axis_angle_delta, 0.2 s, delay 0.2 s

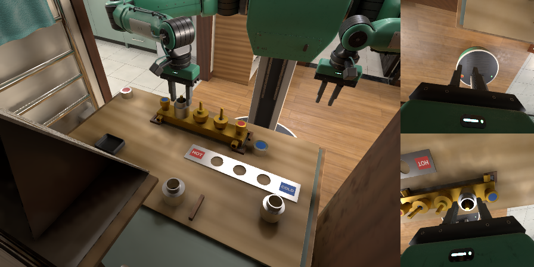R 498 -301 110, 1 1 -100, -17 -98 -1, 45. L 380 140 118, 0 0 -100, -16 -99 0, 26. Camera 1076 -76 560, -69 -19 -70, -27 96 1

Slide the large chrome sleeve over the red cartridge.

right position: 5.5 1.5 1.7; rotation: -0.26 -0.96 0.00 0.4; gripper: 5.0
left position: 0.0 0.0 0.0
